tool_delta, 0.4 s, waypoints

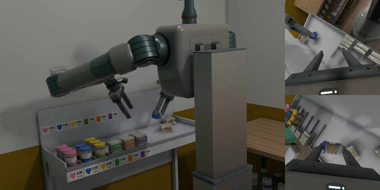R 69 510 1991, -46 86 -25, 35 43 83, 78. L -97 438 1826, 42 86 29, -13 38 -92, 81. Base. Camera 630, -1 19 98, 100 5 0

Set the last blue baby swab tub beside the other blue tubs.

R553397532527500551497 L503444490519521464500 B500500500
